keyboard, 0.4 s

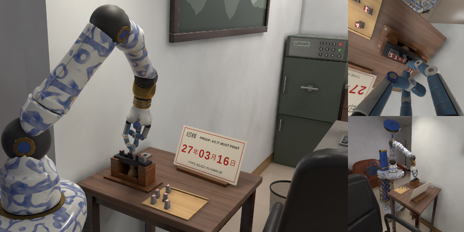R -119 465 1215, -14 98 11, -84 -18 51, 24, tips 0 29 102, 14 8 149, -13 8 150. Base. Camera 608, 1 28 96, 100 -3 0

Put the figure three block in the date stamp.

> d2 f4 s1 l1 x15
